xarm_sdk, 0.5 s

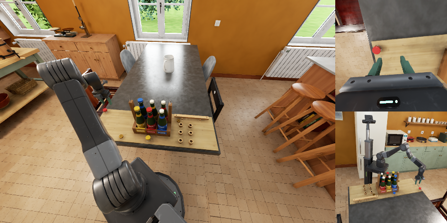R 687 -232 135, -1 0 -100, -82 -58 1, 52. Base. Head -49 48. Camera -115 -60 764, 44 -50 -74, -75 -66 0
arm.set_servo_cartesian([687.1, -231.5, 134.8, 179.6, 0.0, -54.8])
arm.set_gripper_position(401)
base.move(0.0, 0.0, 0.0)
head.move(-48.9, 48.0)

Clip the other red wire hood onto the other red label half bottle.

arm.set_servo_cartesian([742.8, -200.7, 72.9, 180.1, 0.1, -54.8])
base.move(-0.1, -0.1, 0.0)
head.move(-48.7, 48.0)
